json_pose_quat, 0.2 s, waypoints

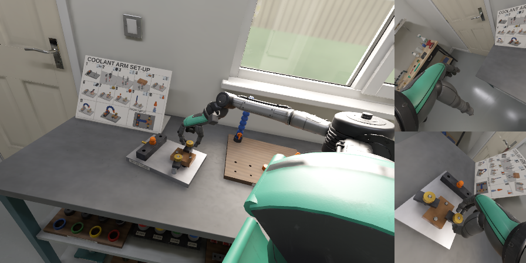R 446 -536 81, -2 -2 -100, 95 32 -2, 33, tips 15 23 124, 24 71 126, 7 71 126, -10 40 66, -21 39 59. L 555 -38 488, 0 0 -100, -100 0 0, 96, tips 15 12 123, 21 -106 124, 4 -106 125, -13 -107 122, -28 -104 102. Base. Head -53 26. Camera 136 -74 486, 45 -72 -53, -79 -60 15
{"right": {"position": [0.446, -0.536, 0.081], "rotation": [0.000, -0.584, -0.812, 0.014], "gripper": 0.033, "thumb": [0.015, 0.023, 0.124], "index": [0.024, 0.071, 0.126], "middle": [0.007, 0.071, 0.126], "ring": [-0.010, 0.040, 0.066], "little": [-0.021, 0.039, 0.059]}, "left": {"position": [0.555, -0.038, 0.488], "rotation": [0.001, 0.707, -0.707, 0.000], "gripper": 0.096, "thumb": [0.015, 0.012, 0.123], "index": [0.021, -0.106, 0.124], "middle": [0.004, -0.106, 0.125], "ring": [-0.013, -0.107, 0.122], "little": [-0.028, -0.104, 0.102]}, "base": [0.000, 0.000, 0.000], "head": [-0.932, 0.460]}

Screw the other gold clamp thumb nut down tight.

{"right": {"position": [0.445, -0.535, 0.081], "rotation": [0.003, -0.185, -0.983, 0.006], "thumb": [0.015, 0.022, 0.124], "ring": [-0.010, 0.040, 0.065], "little": [-0.021, 0.039, 0.058]}, "left": {"position": [0.556, -0.038, 0.488], "rotation": [0.000, 0.707, -0.707, 0.000]}}
